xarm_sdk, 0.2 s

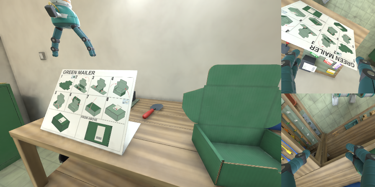R 335 -274 170, 17 0 -99, 2 100 0, 84, tips 0 -52 145, 12 49 147, -12 49 147. L 274 568 335, 10 9 -99, -77 64 -2, 126, tips 0 75 145, 12 -74 146, -12 -74 147. Base. Head 46 16. Camera 173 68 280, 67 69 -27, 72 -70 0
right.set_servo_cartesian([335.0, -273.5, 170.1, 180.0, 9.8, 178.9])
right.set_gripper_position(566)
right.move_thumb(0.0, -51.6, 145.2)
right.move_index(11.5, 49.4, 146.6)
right.move_middle(-11.5, 49.4, 146.7)
left.set_servo_cartesian([274.2, 568.4, 334.6, -178.8, 7.8, -129.6])
left.set_gripper_position(850)
left.move_thumb(0.0, 75.4, 145.3)
left.move_index(11.5, -73.8, 146.3)
left.move_middle(-11.5, -73.9, 146.7)
base.move(0.0, 0.0, 0.0)
head.move(45.9, 15.7)

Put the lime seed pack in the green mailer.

right.set_servo_cartesian([335.0, -274.6, 169.9, 180.0, 9.8, 178.9])
right.set_gripper_position(564)
right.move_thumb(0.0, -51.5, 145.2)
right.move_index(11.5, 49.7, 146.6)
right.move_middle(-11.5, 49.0, 146.6)
left.set_servo_cartesian([274.1, 567.3, 335.2, -178.8, 7.8, -129.6])
left.set_gripper_position(848)
left.move_thumb(0.0, 75.6, 145.2)
left.move_index(11.5, -74.2, 146.2)
left.move_middle(-11.5, -74.2, 146.2)
base.move(-5.3, 31.4, -3.7)
head.move(45.8, 15.8)
